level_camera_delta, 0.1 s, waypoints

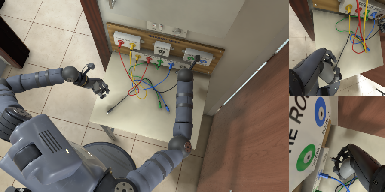R 181 1287 543, -42 71 57, 71 64 -28, 0, tips 18 38 106, 19 58 108, 6 45 63, -10 43 56, -22 42 51. L -186 1266 419, 58 48 -66, -21 -69 -69, 10, tips 17 -29 107, 18 -65 108, 6 -44 74, -10 -40 67, -21 -39 60. Base. Camera 1368, 0 95 31, 100 0 0

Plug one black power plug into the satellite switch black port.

R499502506501496500501t505527477i507471476m500500500r500499500l501499501 L500500500500501501501t501501500i500500500m500500501r500500500l500500500 B500500499
